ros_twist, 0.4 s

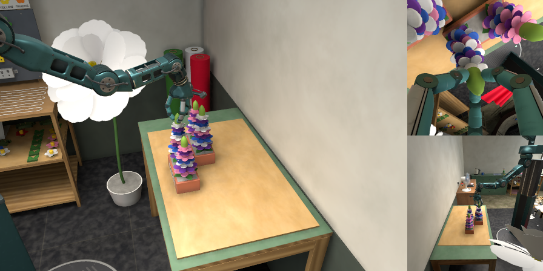R 616 -126 1027, -24 1 -97, -97 2 24, 21, tips 0 -19 152, 16 9 152, -16 9 152. Base. Camera -191 -1028 1731, 61 57 -55, 68 -73 -1

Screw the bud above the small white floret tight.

twist: {linear: {x: 0.001, y: 0.001, z: 0.000}, angular: {x: 0.00, y: 0.00, z: 0.18}}
gripper: {position: 0.022}
thumb: {thumb_x: 0.000, thumb_y: -0.034, thumb_z: 0.015}
index: {index_x: 0.040, index_y: 0.025, index_z: 0.023}
middle: {middle_x: -0.040, middle_y: 0.028, middle_z: 0.023}
cmd_vel: {linear: {x: 0.000, y: 0.000}, angular: {z: 0.000}}
